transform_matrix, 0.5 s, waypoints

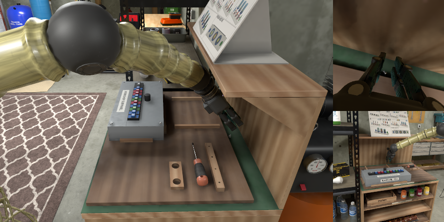R 1038 -269 69, 59 -28 -76, -42 -91 1, 26. Camera 471 -844 558, 38 77 -50, 90 -44 1
matrix: 0.692 -0.419 0.588 1.038 -0.312 -0.908 -0.280 -0.269 0.651 0.010 -0.759 0.069; gripper: 0.026

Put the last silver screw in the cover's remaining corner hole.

matrix: 0.689 -0.416 0.593 1.039 -0.311 -0.909 -0.277 -0.272 0.654 0.007 -0.756 0.027
